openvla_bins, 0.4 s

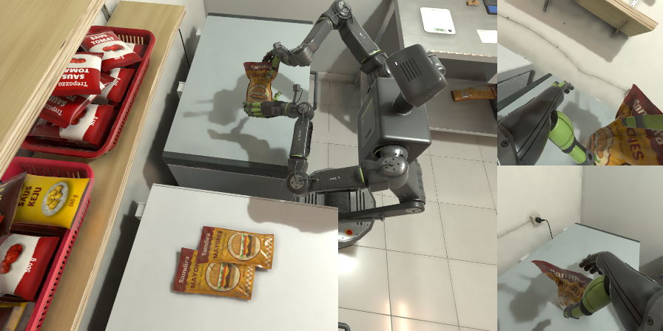R 78 -425 1260, -54 43 72, -7 -88 47, 85, tips 15 -4 125, 21 96 125, 4 97 125, -12 97 122, -28 98 106. L 54 -298 1267, -38 -55 74, 91 -34 22, 96, tips 15 36 106, 21 -130 107, 4 -130 108, -12 -131 105, -30 -123 86. Camera 1177, -1 -46 -89

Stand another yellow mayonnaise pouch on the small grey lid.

128 128 128 128 128 128 227 128 128 128 128 128 128 128 128 128 128 128 128 128 128 128 129 137 115 119 124 120 255 128 128 128 128 128 128 128 128 128 128 128 128 128 128 128
